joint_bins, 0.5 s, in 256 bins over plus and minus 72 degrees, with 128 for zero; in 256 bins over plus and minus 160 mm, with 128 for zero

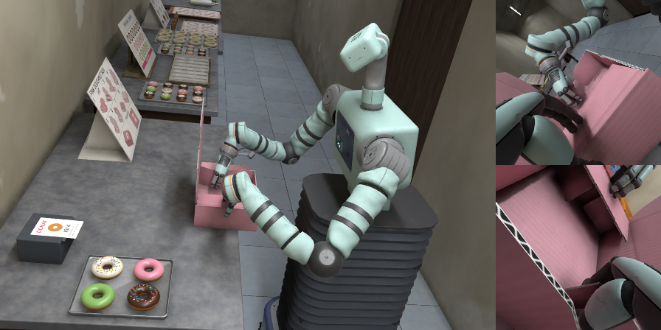R joints 28 21 -14 111 71 -99 -10, 483 -119 815, 25 -9 -97, 35 94 1, 0, tips 12 29 105, 18 39 104, 4 40 104. L joints 38 39 -21 107 109 -88 -25, 461 104 880, 15 -23 -96, 5 97 -22, 48, tips 13 -10 104, 17 -73 105, 4 -69 104. Torso joints 214. Base. Camera 613 1311 1676, -14 -87 -47, -99 9 13

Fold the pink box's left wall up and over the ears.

128 128 128 128 128 128 128 1 128 128 128 128 128 128 128 128 128 128 129 128 129 129 128 129 147 128 128 128 128 131 128 128 129 129 128 128 128 128
